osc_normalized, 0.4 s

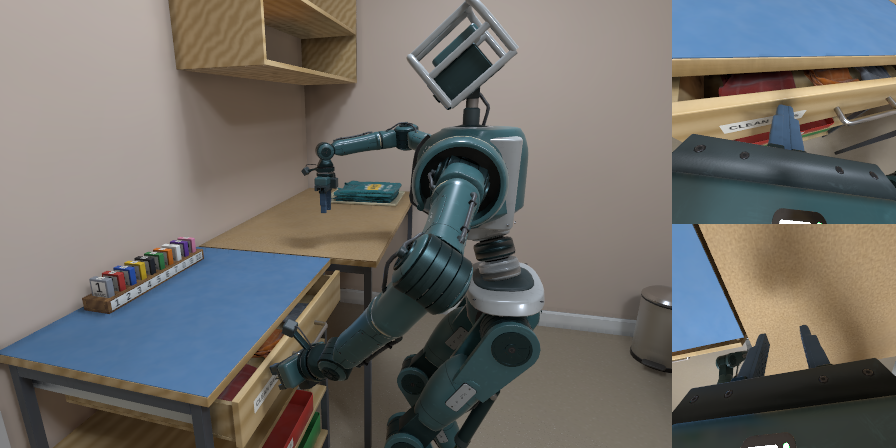R 509 -360 948, 1 0 -100, -1 -100 0, 43. L 406 342 760, 78 -38 -49, -43 -90 1, 0. Base. Camera 56 1050 1303, 27 -92 -27, -96 -28 -2

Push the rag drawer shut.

[0.000, 0.000, 0.000, 0.000, 0.000, 0.000, 0.23, 0.045, 0.006, 0.000, 0.000, 0.000, 0.000, 1.00, 0.000, 0.000, 0.000]
